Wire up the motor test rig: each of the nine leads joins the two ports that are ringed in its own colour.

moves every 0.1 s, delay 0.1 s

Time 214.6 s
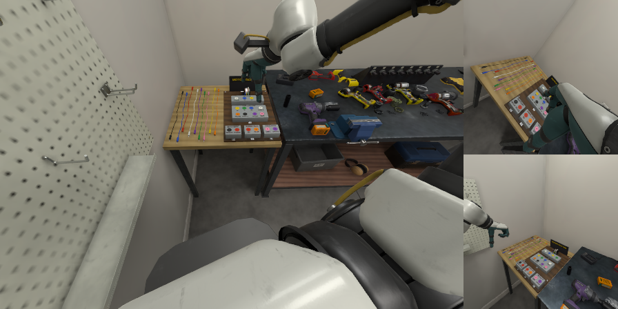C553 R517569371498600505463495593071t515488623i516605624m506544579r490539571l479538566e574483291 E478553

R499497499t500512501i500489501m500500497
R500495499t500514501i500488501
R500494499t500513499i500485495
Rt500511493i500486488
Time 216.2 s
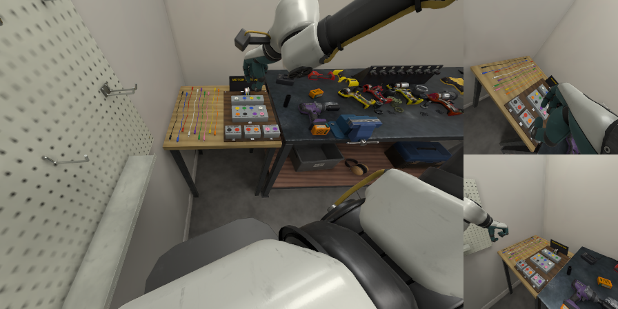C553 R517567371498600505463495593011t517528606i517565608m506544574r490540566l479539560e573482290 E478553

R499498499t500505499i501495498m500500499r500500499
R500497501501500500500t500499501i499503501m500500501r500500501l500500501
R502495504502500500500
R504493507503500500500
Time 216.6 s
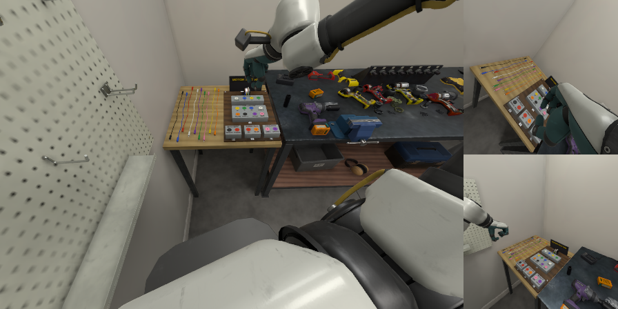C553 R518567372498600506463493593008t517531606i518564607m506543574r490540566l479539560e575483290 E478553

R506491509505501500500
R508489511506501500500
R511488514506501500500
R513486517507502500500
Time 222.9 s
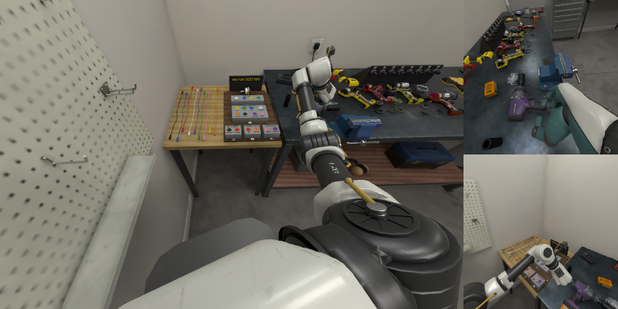C553 R607612418501580560592523468009t517530606i518565607m506543574r490540566l478539560e566590320 E478553

R513525462490508496500
R513526464491508496500
R512524468492507497500
R507514480
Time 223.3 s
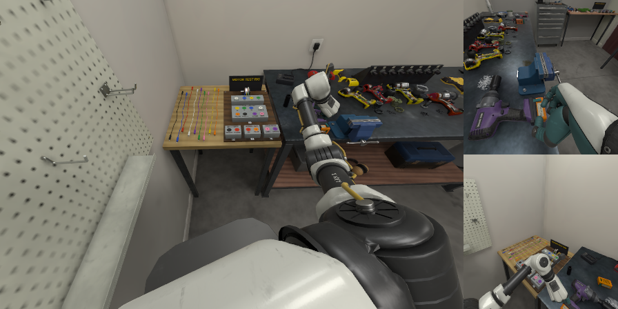C553 R613623403512587549588513455009t517530606i518565607m506543574r490540566l478539560e571598313 E478553

R502503492
hold
hold
hold
hold
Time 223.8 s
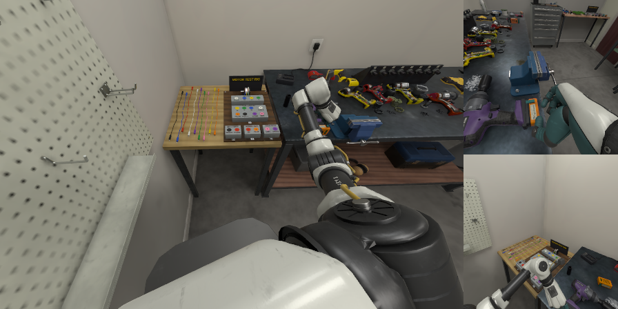C553 R614625401512587547588513454009t517530606i518565607m506543574r490540566l478539560e572598312 E478553

R500498499
R500499499
hold
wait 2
B501499502
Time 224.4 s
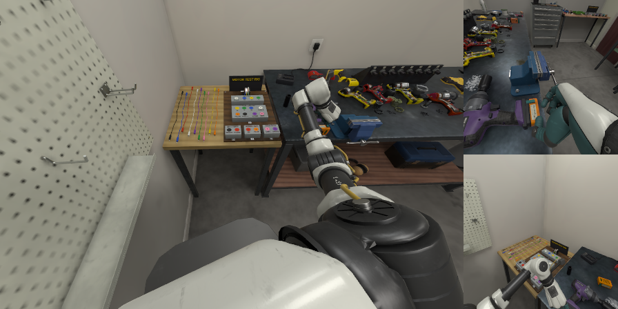C553 R614625401512587547588513454009t517530606i518565607m506543574r490540566l478539560e572598312 E478553

B506496508
B512492516
B519487525
B526483534
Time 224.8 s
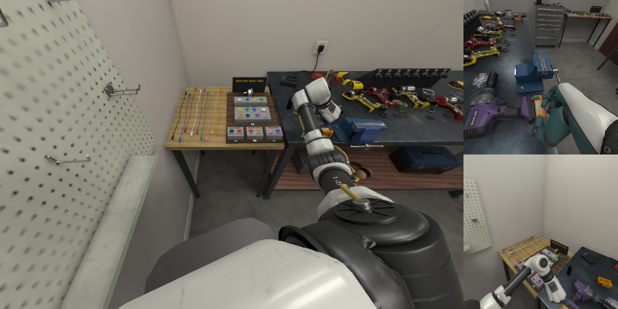C553 R614624402512587548588513455009t517530606i518565607m506543574r490540566l478539560e573598314 E478553

B532479542
B537476549
B541474554
B546472559
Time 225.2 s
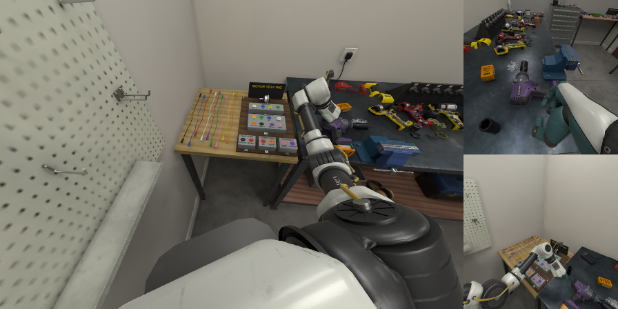C553 R614625402512587548588513454009t517530606i518565607m506543574r490540566l478539560e573598309 E478553

B549471562
B551469566
B552468569
B553468569
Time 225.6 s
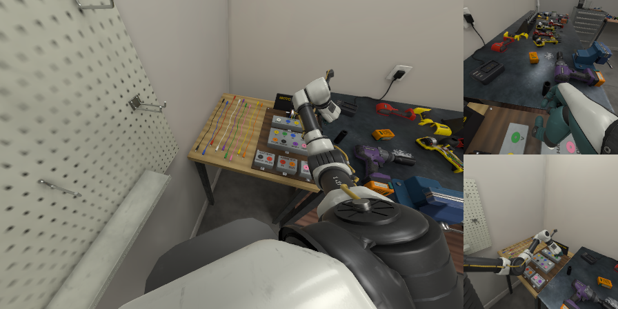C553 R614625401512587548588513454009t517530606i518565607m506543574r490540566l478539560e572598312 E478553

B553468568
B551469566
B548470564
B545472559
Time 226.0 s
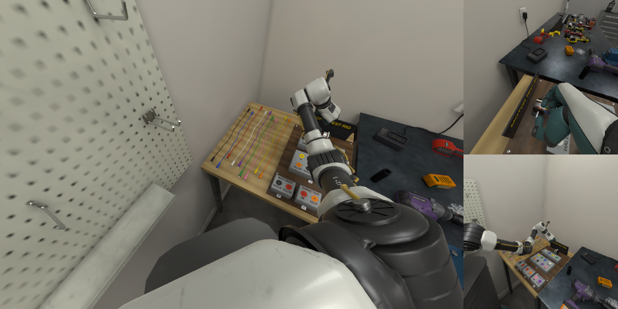C553 R613625401512587547588513454009t517530606i518565607m506543574r490540566l478539560e572598311 E478553

B540475553
B536478547
B531480540
B525484532
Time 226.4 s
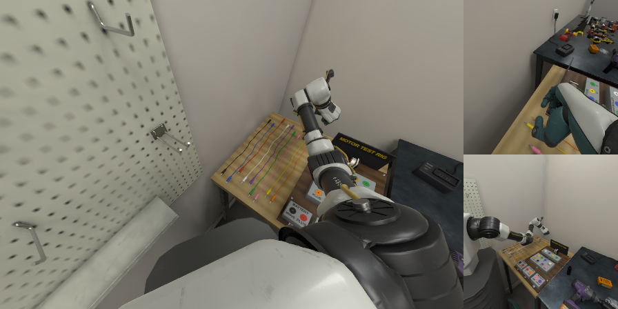C553 R614625401512587547588513454009t517530606i518565607m506543574r490540566l478539560e572598311 E478553

B518488524
B512492516
B505496507
hold
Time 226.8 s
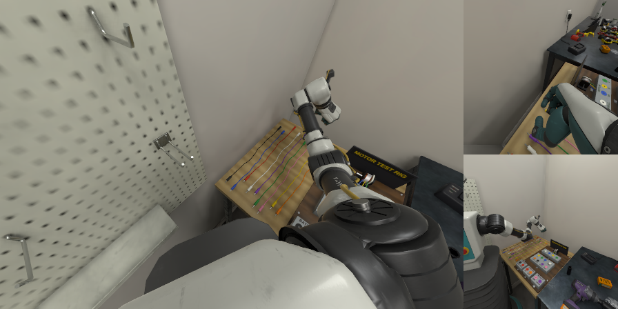C553 R614625400512587547588512454009t517530606i518565607m506543574r490540566l478539560e573598310 E478553

hold
R505512488498502499500
R511529480495504498500
R515538475494504498500
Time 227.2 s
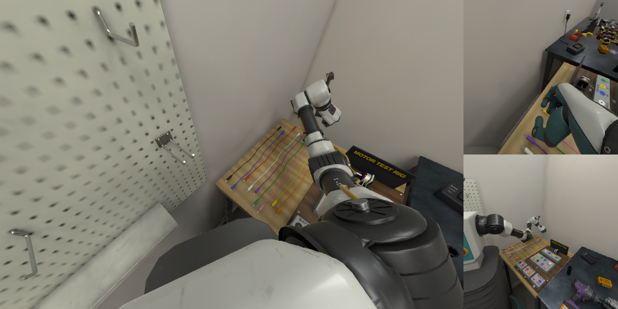C553 R616629398514588545587511452009t517530606i518565607m506543574r490540566l478539560e573599311 E478553

R516538474495504498500
R517538472495504498500
R517538472495504498500
R516536474496503498500
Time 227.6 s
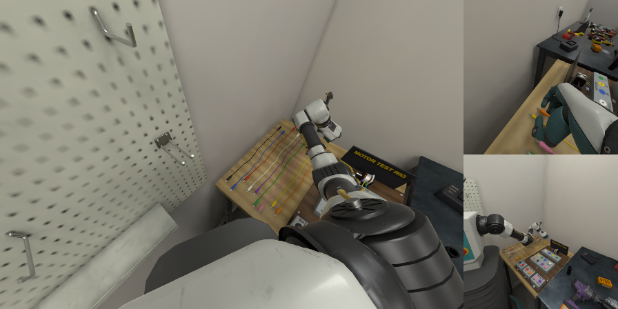C553 R624648386519591536584504446009t517530606i518565607m506543574r490540566l478539560e577605302 E478553

R513533477497503498500
R510528482498502499500
R506521488
R502511494499500500500
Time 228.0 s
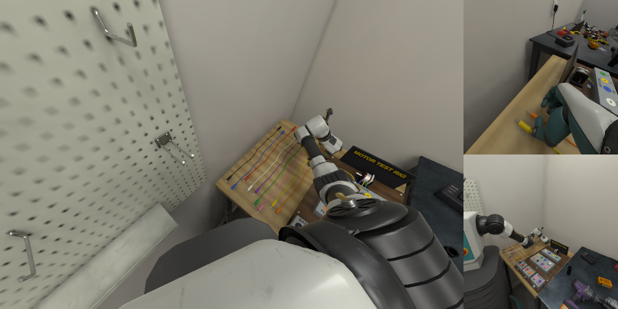C553 R629661379522592533583501444009t517530606i518565607m506543574r490540566l478539560e578608298 E478553

R500504497
hold
R499499499
hold
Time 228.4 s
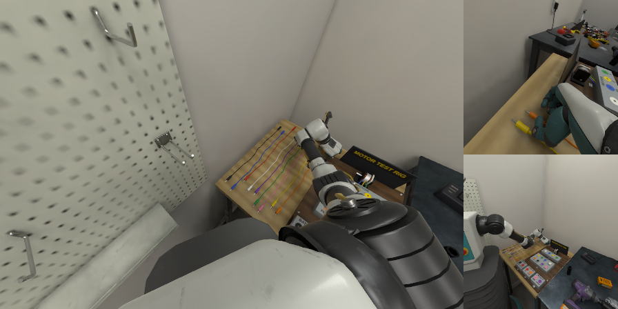C553 R629662378522592532583500444009t517530606i518565607m506543574r490540566l478539560e577608299 E478553

hold
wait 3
R499498500
hold
hold
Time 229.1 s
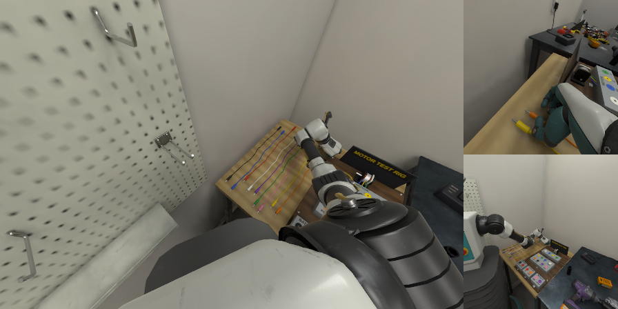C553 R629662378522592532583500444009t517530606i518565607m506543574r490540566l478539560e577608299 E478553

hold
R497502500
R496506502
R496508502
R498505500
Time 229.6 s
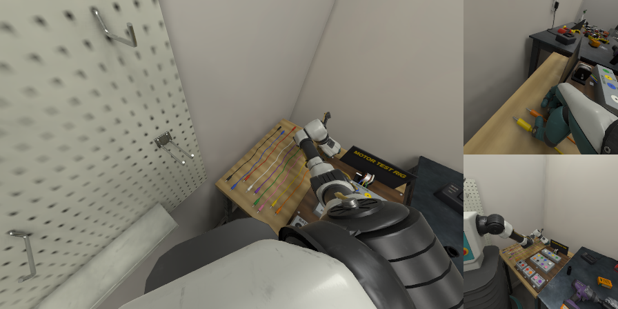C553 R628664379522592532583500444009t517530606i518565607m506543574r490540566l478539560e575608300 E478553

R499502499
hold
hold
hold
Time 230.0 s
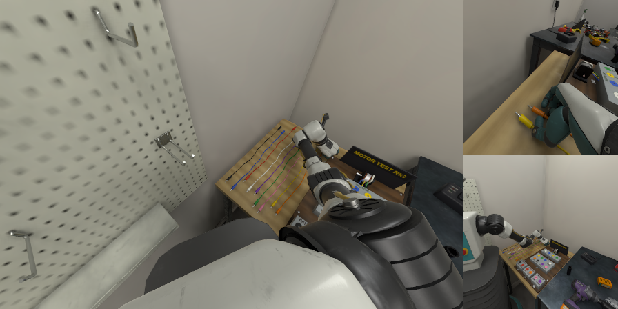C553 R628666380522592532583500444009t517529606i518565607m506543574r490540566l478539560e574608302 E478553

Rt500505500i500495500
R499501498
hold
Ri500495500
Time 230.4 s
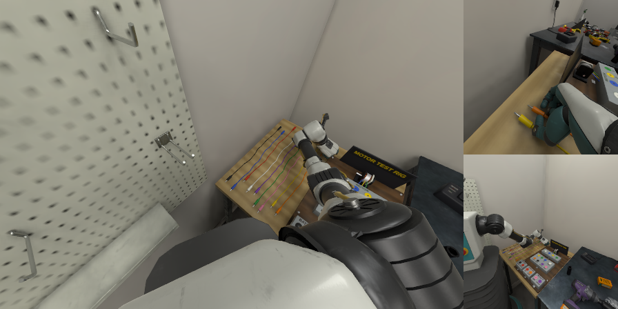C553 R628666380522592532583500444004t517533606i518561608m506543574r490540566l478539560e574608302 E478553

Ri501495500
Rt500502500i501495500
Rt500500499i500498499
Rt501505497i501494497m500500498r500501498l500500498
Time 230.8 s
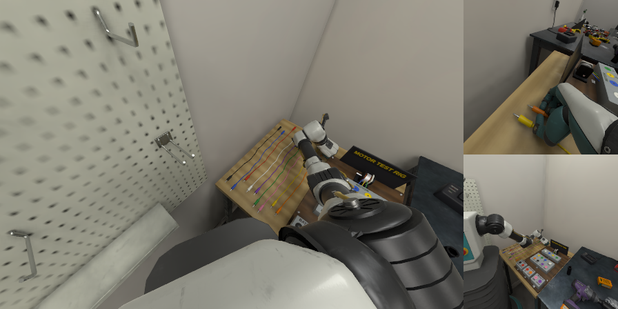C553 R628666380522592532583500444001t518534606i519557608m506543574r490540566l478539560e574608302 E478553

Rt501510495i502490494m500500497r500500497l501500497
Rt501511495i502490494m500500497r500500497
R499500499m500500497r500500497l501501497
Ri501490495m500500497r500500497
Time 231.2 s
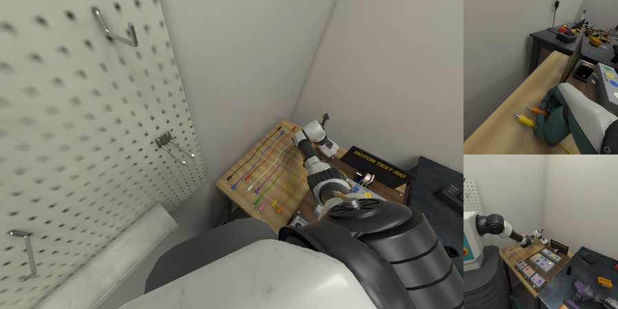C553 R628666379522592532583500444000t517535605i519556607m506543571r490540563l479539557e573608302 E478553

R498498499500500500500t502512494i503488493m500500497r500500497l500500498
R496490498499499499500t502516492i503485491m500500497r500500497l500500498
R493482498496497499500t502515493i503486492m500500497l500500498
R487477498493493498500t502510495i502490494m500500497r500501497l500501498
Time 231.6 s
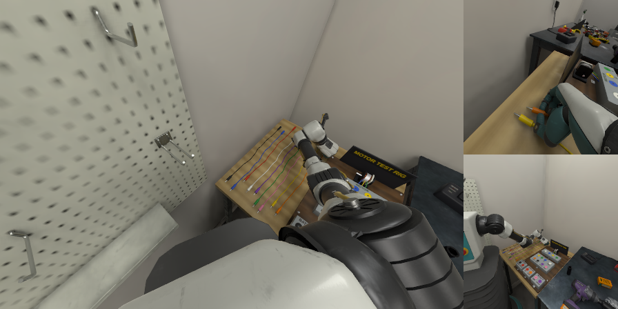C553 R627665379522592531583499444000t517535606i519556608m506544568r490540560l479540555e574608301 E478553

R481478497489491496500t501507497i501492496m500500497l500501498
R478480496487489496500t502508496i502491495l500501498
R476480497486488496500t502510495i502490494m500501498r499501499
R476481496486488496500t502508496i502492495r499501499l500501499
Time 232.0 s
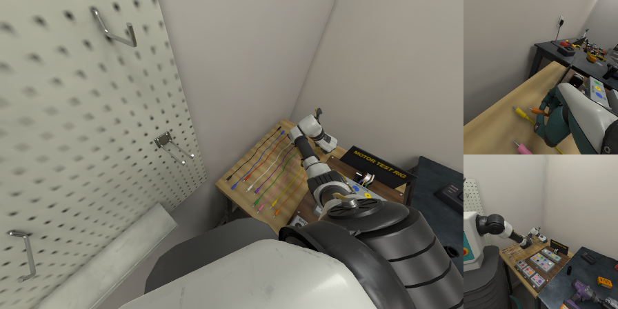C553 R619656378523595519590487458000t517536606i519556608m506544564r490541557l478541552e573610299 E478553

R475481496486488495500i502491495m500501499
R475481495487488496500i501492495r500501499
R476481495487488496500i501491495
R476482494486487496500t501508496i501492495r500501499
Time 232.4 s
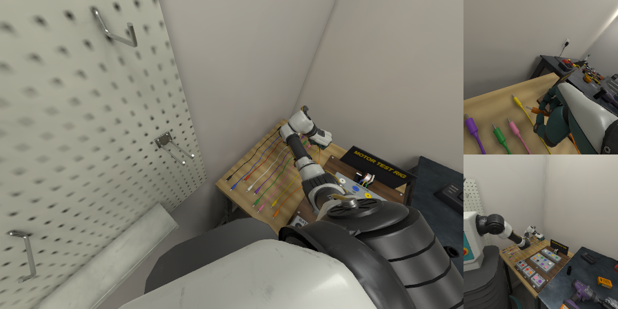C553 R611649376526596506594476476000t517536606i519556608m506545563r490542556l478542551e570612298 E478553

R476483495486487496500i502491495
R477484495486487496500i502492495
R478484495487487496500
R479486496487488497500
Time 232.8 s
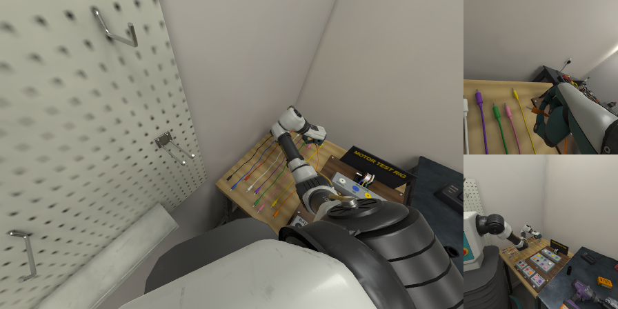C553 R601642374532594492595468500000t517536606i519556608m506545563r490543556l478542551e565615298 E478553

R482488497489490497500
R489492498493494498500
hold
hold
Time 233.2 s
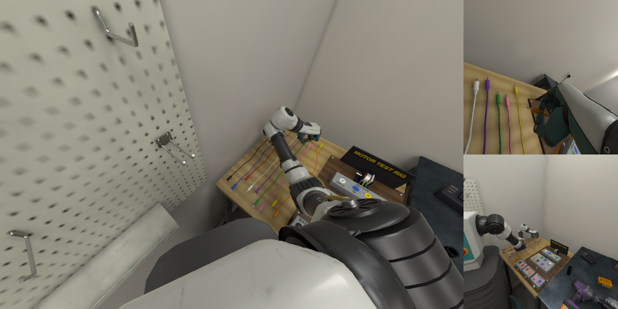C553 R595638373538591483592465518000t517536606i520556608m506545563r490543556l478542551e561616297 E478553

hold
hold
hold
B496504492
B488512478
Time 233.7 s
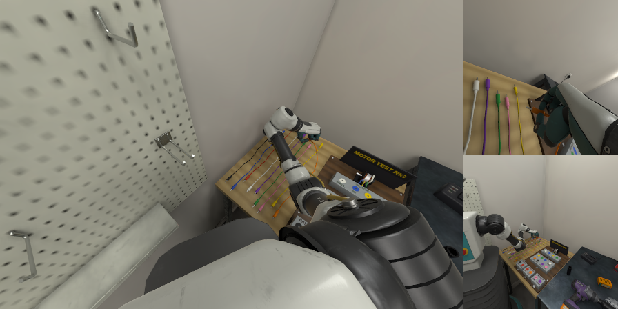C553 R594638372538591482592466518000t517536606i520556608m506545563r490543556l478542551e560616297 E478553

B478522462
R498495493 B470530449
B464536438
B461540431
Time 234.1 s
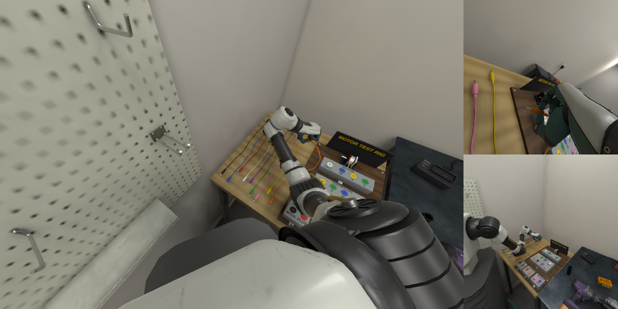C553 R594638371538591482592466518000t517536606i520556608m506545563r490543556l478542551e560617299 E478553

B460541430
B461540432
B465535439
B471530447
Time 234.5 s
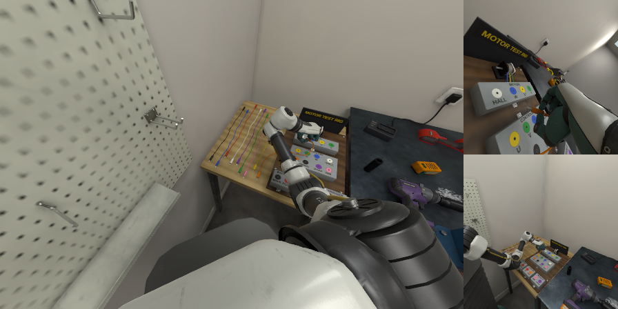C553 R594638373538591483592466518000t517536606i520556608m506545563r490543556l478542551e560616303 E478553

B478523460
B486514476
B494505490
hold
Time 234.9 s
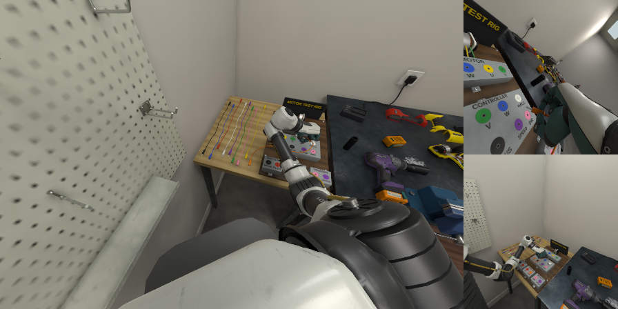C553 R595638374538591483592465518000t517536606i520556608m506545563r490543556l478542551e561616300 E478553

hold
hold
hold
hold
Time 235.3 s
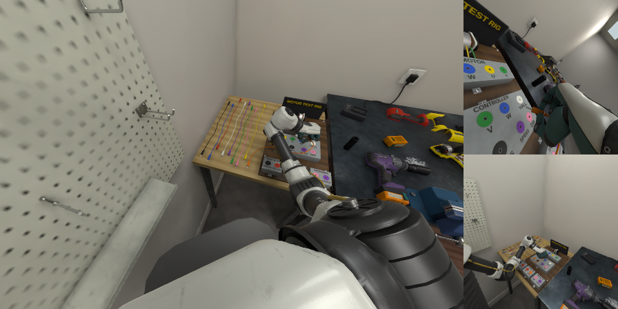C553 R594638372538591482592466518000t517536606i520556608m506545563r490543556l478542551e560616297 E478553

hold
hold
hold
hold
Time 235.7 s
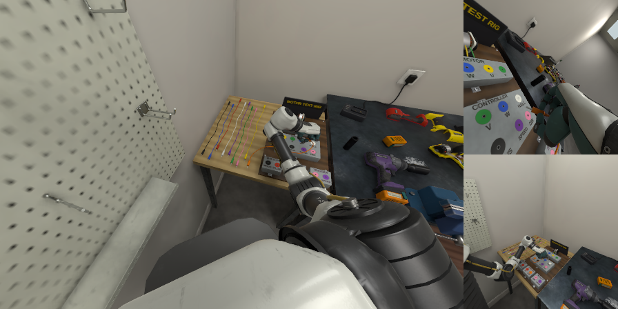C553 R595638373538591482592465518000t517536606i520556608m506545563r490543556l478542551e561616298 E478553

hold
R493496499495495499500
R486494499491490498500
R482494500488488497500
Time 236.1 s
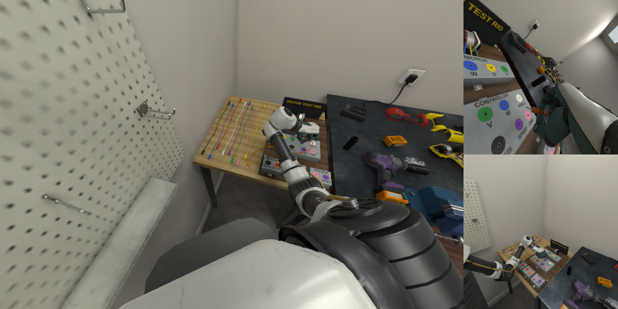C553 R593638373539590480591466524000t517536606i520556608m506545563r490543556l478542551e560616297 E478553

R483495501487488497500
R484497502487487497500
R485498503487487497500
R484498503487487496500
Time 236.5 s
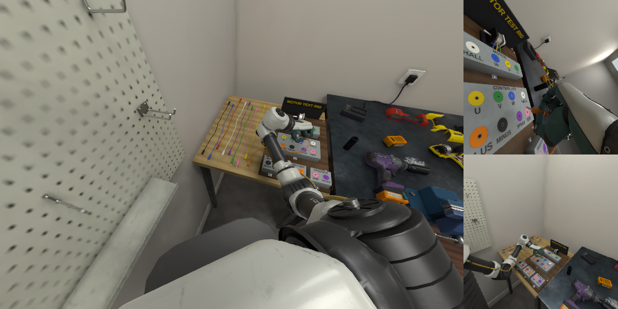C553 R586636373548582471582469549000t517536606i520556608m506545563r490543556l478542551e553618297 E478553

R485498503487487496500
R485499503487487497500
R485499503488488497500
R485499504488488497500
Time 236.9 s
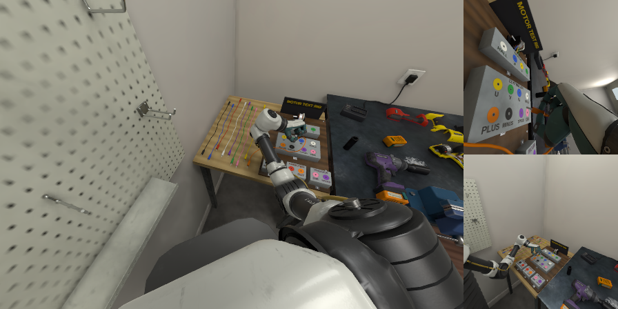C553 R580636375558574466569477568000t517536606i520556608m506545563r490543556l478542551e548619297 E478553

R485500504487487497500
R485500503487487497500
R485501503488488496500
R487505503490489497500
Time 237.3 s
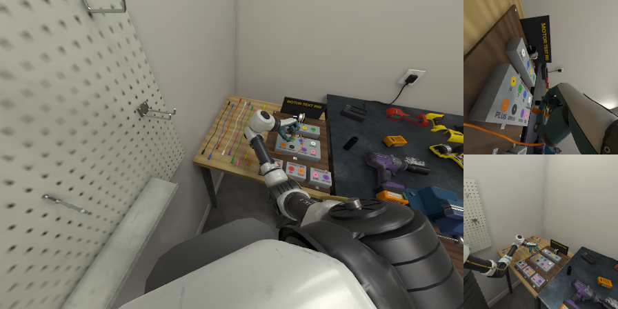C553 R574636377568564464555488583000t517536606i520556608m506545563r490543556l478542551e543619297 E478553

R490509502491491498500
R494514500494495498500
R497515500498498499500
R499511499
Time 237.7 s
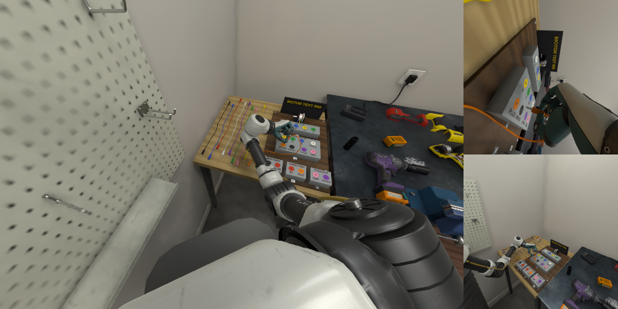C553 R572642378573559464547495588000t517536606i520556608m506545563r490543556l478542551e540620296 E478553

R499505499
hold
R499499498
hold
hold
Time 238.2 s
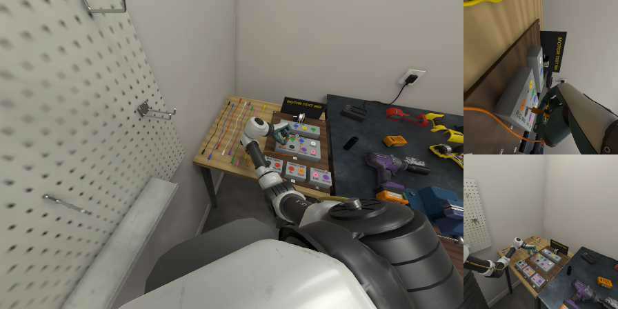C553 R572644378573559465547495588000t517536606i520556608m506545563r490543556l478542551e540620296 E478553

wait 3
R500498498
R501498497
Rt502508496
hold
hold
